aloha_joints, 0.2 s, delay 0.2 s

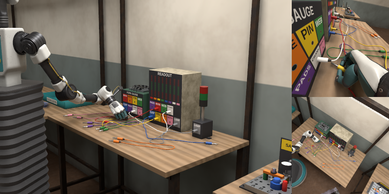R joints 23 13 54 -33 -84 141, 459 -497 848, 33 -31 -89, -68 -73 0, 4, tips 18 33 107, 18 60 108, 6 44 73, -10 40 66, -21 39 59. Torso joints 457. Base. Camera -1393 -1387 1435, 91 37 -21, 38 -93 0
[0.408, 0.233, 0.939, -0.568, -1.469, 2.466, 0.04, 0.018, 0.033, 0.107, 0.018, 0.060, 0.108, 0.006, 0.044, 0.073, -0.010, 0.040, 0.066, -0.021, 0.039, 0.059, 0.457, 0.000, 0.000, 0.000]

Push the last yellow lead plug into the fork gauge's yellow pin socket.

[0.407, 0.230, 0.934, -0.570, -1.466, 2.472, 0.00, 0.019, 0.041, 0.102, 0.020, 0.049, 0.103, 0.006, 0.044, 0.070, -0.010, 0.040, 0.063, -0.020, 0.039, 0.056, 0.457, 0.000, 0.000, 0.001]
